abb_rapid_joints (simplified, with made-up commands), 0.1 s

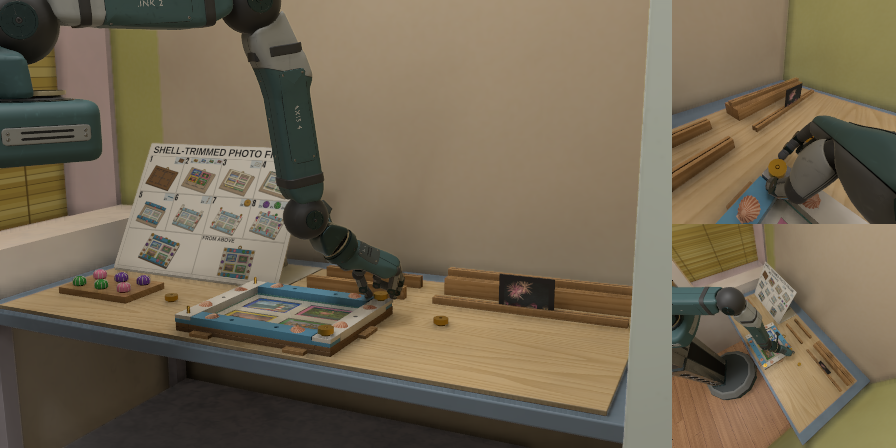R joints 10 78 94 -39 51, 650 -72 853, 41 40 -82, 66 -75 -3, 18, tips 14 25 124, 16 70 126, 6 45 63. Torso joints 845. Base. Camera -268 -1136 1259, 60 78 -19, 79 -61 -1
MoveAbsJ [10.4,77.6,94.2,-39.2,50.8], v10, fine, tool0;
g_MoveTo 17.7;
Set_thumb [13.8,24.5,124.0];
Set_index [16.5,69.7,125.5];
Set_middle [6.4,44.8,62.5];
Set_torso [845.2];
Set_base [0.0,0.0,0.0];

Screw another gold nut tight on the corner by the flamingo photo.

MoveAbsJ [10.3,77.0,93.8,-37.0,47.8], v100, fine, tool0;
g_MoveTo 18.5;
Set_thumb [13.7,23.9,124.0];
Set_index [16.5,70.2,125.6];
Set_base [-0.1,0.0,0.0];
